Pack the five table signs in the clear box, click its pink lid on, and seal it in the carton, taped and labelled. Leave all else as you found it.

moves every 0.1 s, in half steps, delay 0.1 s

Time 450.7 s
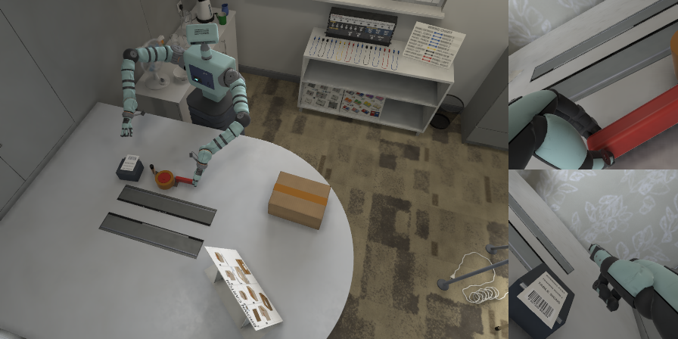C555 R304884581492591459485458410000t554580567i519547571m504548574e309815683 L405919523469595504512500599019t510477604i515447605m504445606e478855588

L500500502500500498500t496501499i499498500m500497500
Lt498501500i499498500m500496500
Lt500505500i499495500m500494500
Lt503511500i501489500m500491499
Lt504510501i501490500m500492499
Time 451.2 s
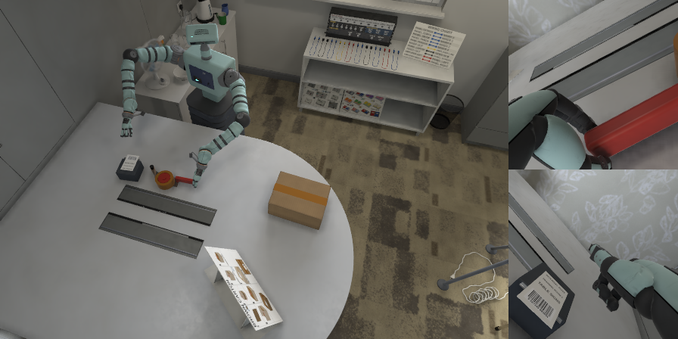C555 R304884581492591459485458410000t554580567i519547571m504548574e309815683 L405920522470595504512500599031t508483604i514440605m504437606e478855588

Lt504506501i503493500
Lt503502500
Lt502500500i503498500m500500499
L500490502m500501500
L500458502
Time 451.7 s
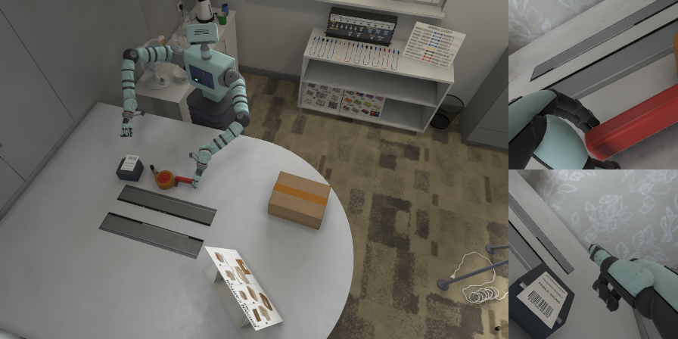C555 R304884581492591459485458410000t554580567i519547571m504548574e309815683 L405919522470595504512500599043t512488604i517433605m504433605e478855588

L501424506
L503414520
R501496504 L505420534
L507428550
L506438558
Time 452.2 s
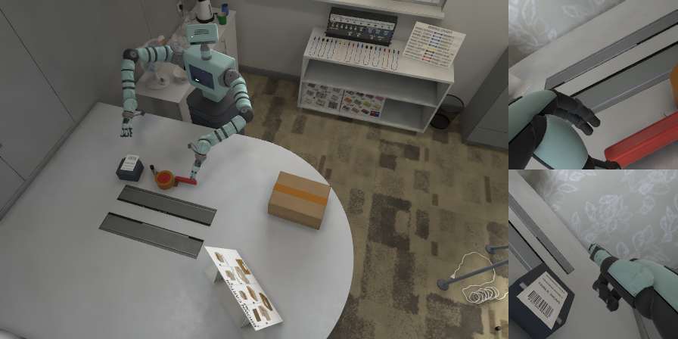C555 R304884581492591459485458410000t554580567i519547571m504548574e309815683 L406899529469595503512500599043t512488604i518433605m504433605e485844589

L503462540
L502486516
hold
hold
hold
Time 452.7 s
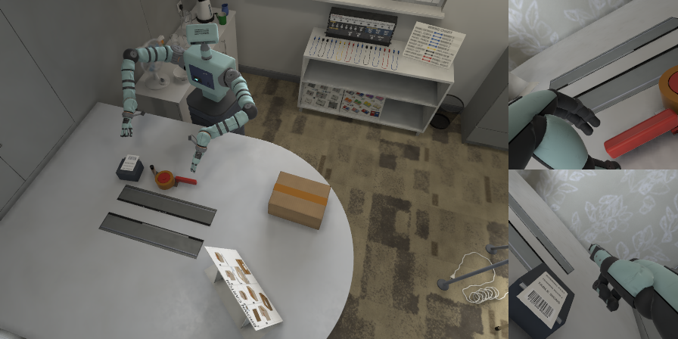C555 R304884581492591459485458410000t554580567i519547571m504548574e309815683 L406894533470595504512500599043t512488604i518433605m504433605e488841590

hold
L499496504
R499496504
R497496505 L499496504
hold
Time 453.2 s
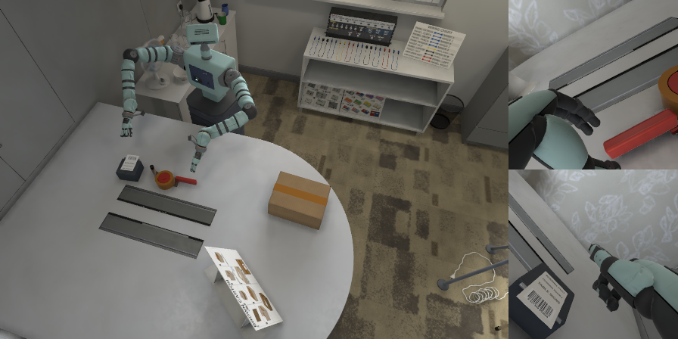C555 R304884581492591459485458410000t554580567i519547571m504548574e309815683 L406894533470595504512500599043t512488604i518433605m504433605e488841590

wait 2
Rt502498502i500500503
Rt510482512i500502516m500502507
Rt505455528i500515530m499512521
Rt482433535i499535529m499528528
Rt455432526i499538515m500537522
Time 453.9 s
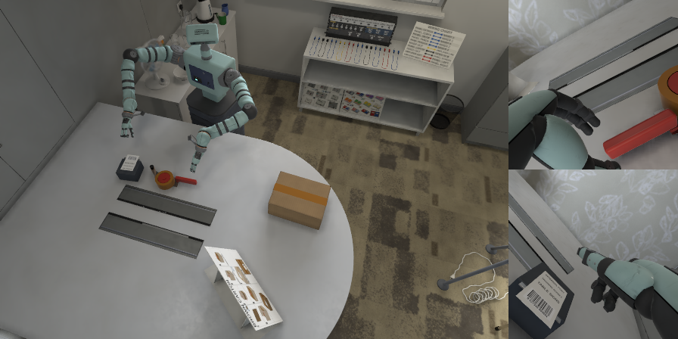C555 R304884581492591459485458410000t563553586i520556597m503554590e309815683 L406894533470595504512500599043t512488604i518433605m504433605e488841590

Rt455449510i498525502m500529509
Rt473472499i499510498
Rt491487497m500506500
Rt494495498
hold
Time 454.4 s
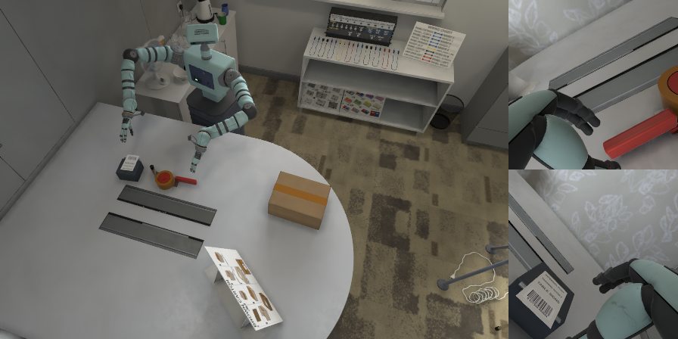C555 R304884581492591459485458410081t517491604i518589604m503589605e309815683 L406894533470595504512500599043t512488604i518433605m504433605e488841590

hold
hold
hold
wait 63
R507522495486500502500t500505502i500496501m500498500
R515544488472500504500t500513502i500490501m500493500
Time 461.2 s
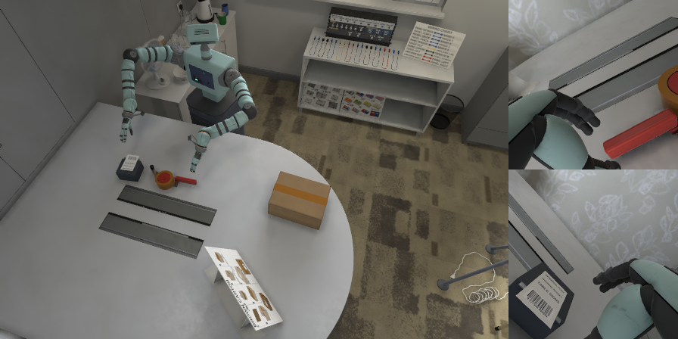C555 R304884580492590458486457411081t513490603i518589604m503590605e307819683 L406894533470595504512500599043t512488604i518433605m504433605e488841590

R512550486466500505500t500516501i500486501m500488500e459614512
R510550486466500505500i500488500m500488500
R512550486466500505500t500509500i500489500m500488500
R514548484468500504500t500511500i500489500m500488500
R512542482472498504500t500508500i500489500m500488500
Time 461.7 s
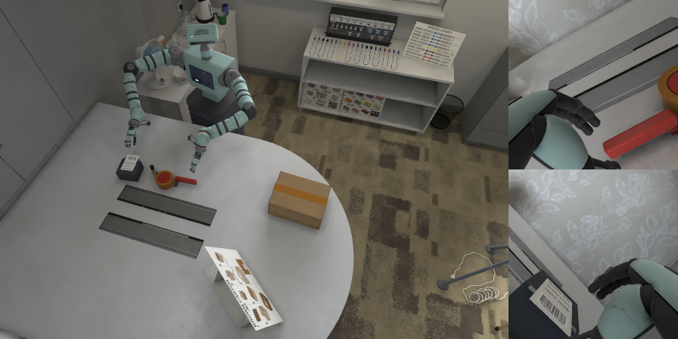C555 R308899575488574434488433427051t513508605i518570605m503573605e301849684 L406894533470595504512500599043t512488604i518433605m504433605e488841590

R509534479478498503500i500495500m500490500
R505524475486500502500t500503500i500496500m500495500
R500516472t500503500m500497500
R496512468496500501500t500501500e529536476
R496508470t500506499i500495499m500497499e528536480
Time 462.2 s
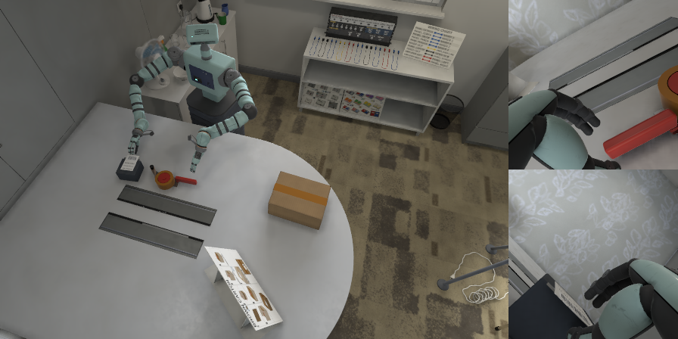C555 R308906567487564425490423436033t513516605i518561605m503562605e307864679 L406894533470595504512500599043t512488604i518433605m504433605e488841590

R498504484t500502500i500499500m500499500
Ri500501500
hold
Rt500502500i500497500m500497500
Rt500505500i500495500m500495500
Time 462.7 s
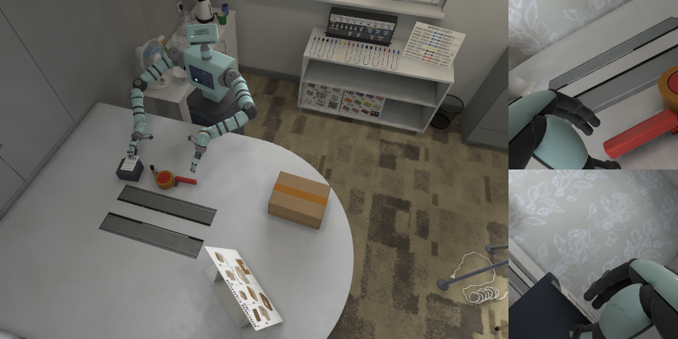C555 R308907563487564424490423437030t513518605i518561605m503561605e309866678 L406894533470595504512500599043t512488604i518433605m504433605e488841590

Rt500505500i500495500m500495500
Rt500505500i500495500m500495500
Rt500505500i500495500m500495500
Rt500504500i500495500m500495500
Rt500505500i500495500m500494500
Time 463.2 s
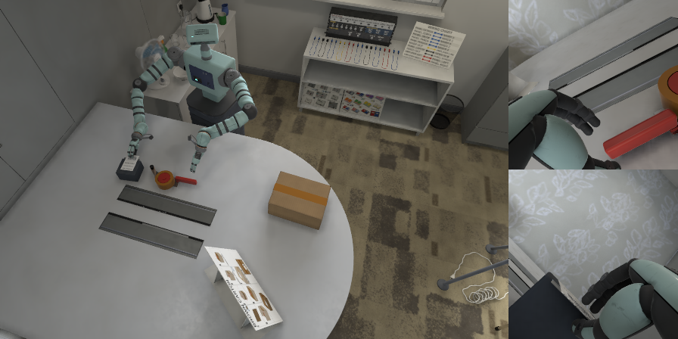C555 R308908563487564424490423437015t513525605i518553605m503553606e309866678 L406894533470595504512500599043t512488604i518433605m504433605e488841590

Rt500505500i500495500m500494500
Rt500505500i500494500m500494500
Rt500505500i500494500
Rt500503500i500495500m500498499
Rt501508498i499496498m501496498
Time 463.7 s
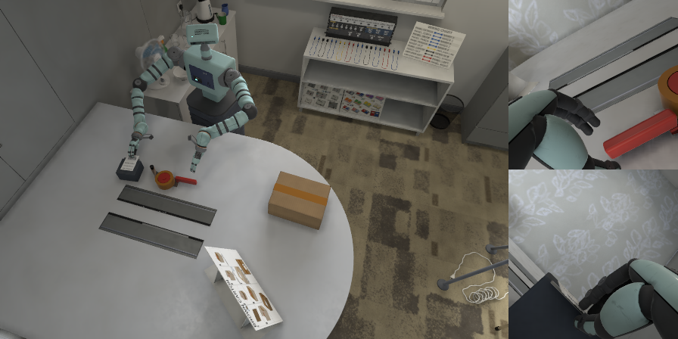C555 R308907563487564424490423437006t513529605i518547606m503548607e309866678 L406894534470595504512500599043t512488604i518433605m504433605e488841590

R500496502t501508497i499495497
R501482504
R501468506m500496498
R501458510t500505498i500494498m500495498
R502448516t500506498i500494498
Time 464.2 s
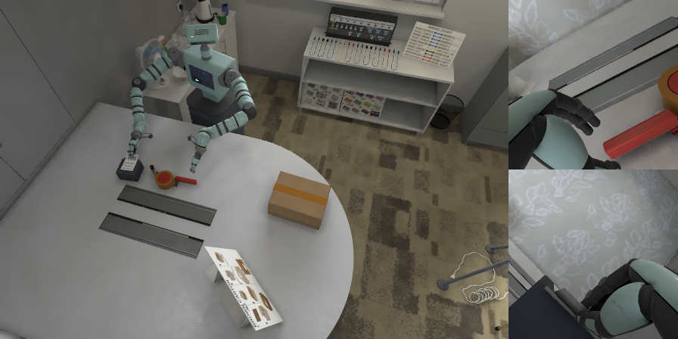C555 R308904563487564424489423437000t513534604i517545605m504545605e307864678 L406895533470595504512500599043t512488604i518433605m504433605e488841590

R503444520t500507498i500494498
R502442518t500508497e485458510
R502442518t500510496i499493497e487450508
R502438518t501511496m500496498
R503430522t501511496i499492497
